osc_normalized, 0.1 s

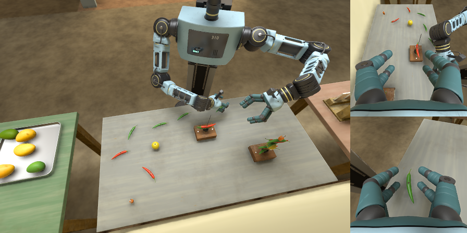R 263 159 921, -56 60 -56, 73 69 0, 38, tips 19 -27 131, 19 27 131, -19 27 131, -19 -27 131. L 453 230 1125, 28 -71 -64, -93 -36 0, 64, tips 19 40 131, 19 -40 131, -19 -40 131, -19 40 131. Base. Camera 889 -2 1719, -51 -11 -86, -21 98 0

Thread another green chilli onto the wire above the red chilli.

[-0.007, 0.004, -0.008, 0.002, 0.001, 0.005, 0.31, 0.000, 0.000, 0.000, 0.000, 0.000, 0.000, 0.000, 0.000, 0.000, 0.000, 0.000, 0.000, 0.000, 0.000, 0.000, 0.000, 0.000, 0.000, -0.14, 0.000, 0.000, 0.000, 0.000, 0.000, 0.000, 0.000, 0.000, 0.000, 0.000, 0.000, 0.000, 0.000, 0.000, 0.000]
